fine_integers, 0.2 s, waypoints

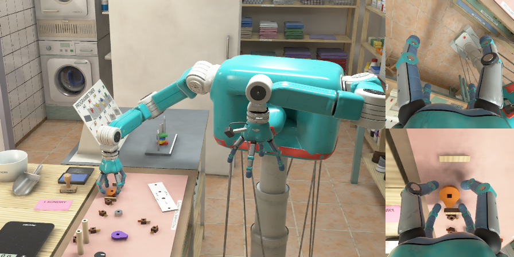R 204 -570 34, 1 0 -100, 50 87 1, 57, tips 0 -36 123, 35 0 123, 0 35 123, -35 0 123. L 418 23 330, 0 0 -100, 0 -100 0, 126, tips 0 73 123, 73 0 123, 0 -73 123, -73 0 123. Base. Camera 1638 296 902, -87 -33 -35, -35 94 0
20428,-56984,3382,8031,30248,89,5745,0,-3562,12279,3539,0,12293,0,3523,12298,-3516,0,12277,41804,2337,32962,-31414,0,19,12610,0,7271,12312,7280,0,12308,0,-7279,12309,-7280,0,12308,0,0,0

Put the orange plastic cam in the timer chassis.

20482,-56991,2317,8249,30284,-16,4158,0,-2462,12279,2439,0,12293,0,2423,12298,-2416,0,12277,41831,2364,32956,-31416,-2,12,12610,0,7274,12311,7281,0,12308,0,-7281,12307,-7280,0,12308,7,-10,5
